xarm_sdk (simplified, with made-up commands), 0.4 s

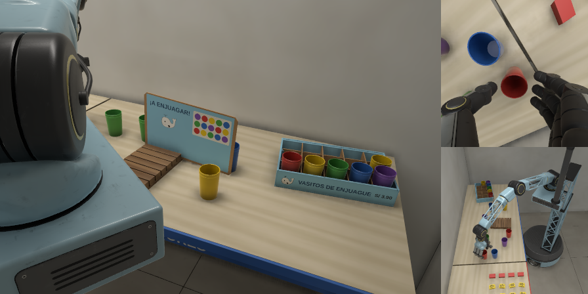R 308 888 102, 0 0 -100, 6 100 0, 71, tips 0 -48 176, 30 47 178, 0 47 178, -30 47 178. Base. Camera 47 -386 584, 53 70 -49, 82 -58 5
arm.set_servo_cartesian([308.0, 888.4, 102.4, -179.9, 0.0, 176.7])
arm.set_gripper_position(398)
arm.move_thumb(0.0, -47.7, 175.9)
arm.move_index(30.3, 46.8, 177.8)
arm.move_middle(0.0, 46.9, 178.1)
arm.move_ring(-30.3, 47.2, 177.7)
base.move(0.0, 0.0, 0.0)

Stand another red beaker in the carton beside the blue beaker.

arm.set_servo_cartesian([308.4, 887.7, 85.7, -179.9, 0.0, 176.7])
arm.set_gripper_position(275)
arm.move_thumb(0.0, -36.0, 175.9)
arm.move_index(30.3, 34.4, 177.9)
arm.move_middle(0.0, 34.5, 178.2)
arm.move_ring(-30.3, 34.8, 177.7)
